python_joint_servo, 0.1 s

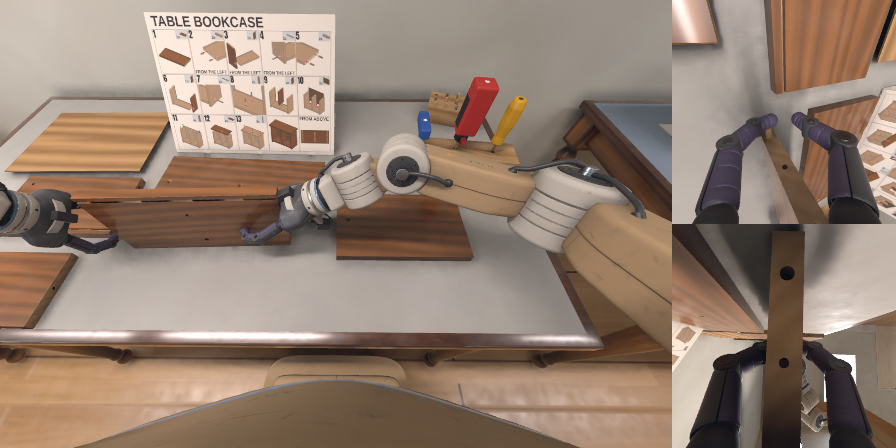R joints 70 4 -81 81 -37 -1 -28, 385 172 65, 1 85 -52, -100 1 0, 10, tips 0 -12 145, 0 15 145. L joints 84 85 -86 118 -62 -11 -61, 391 448 37, 42 -9 -90, 91 2 42, 15, tips 0 17 146, 0 -15 146. Torso joints 404. Base. Head 1 55. Camera 103 4 481, 57 0 -82, 1 -100 0
right.servo_j([1.221, 0.078, -1.413, 1.414, -0.650, -0.019, -0.485])
right.gripper.move(0.010)
right.move_thumb(0.000, -0.012, 0.145)
right.move_index(0.000, 0.015, 0.145)
left.servo_j([1.465, 1.489, -1.495, 2.054, -1.074, -0.198, -1.061])
left.gripper.move(0.015)
left.move_thumb(0.000, 0.017, 0.146)
left.move_index(0.000, -0.015, 0.146)
torso.move(0.404)
base.move(0.000, 0.000, 0.000)
head.move(0.010, 0.966)

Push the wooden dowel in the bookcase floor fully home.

right.servo_j([1.224, 0.073, -1.413, 1.412, -0.653, -0.024, -0.480])
right.gripper.move(0.000)
right.move_thumb(0.000, 0.024, 0.119)
right.move_index(0.000, -0.036, 0.103)
left.servo_j([1.462, 1.482, -1.496, 2.062, -1.073, -0.207, -1.049])
left.move_index(0.000, -0.015, 0.147)
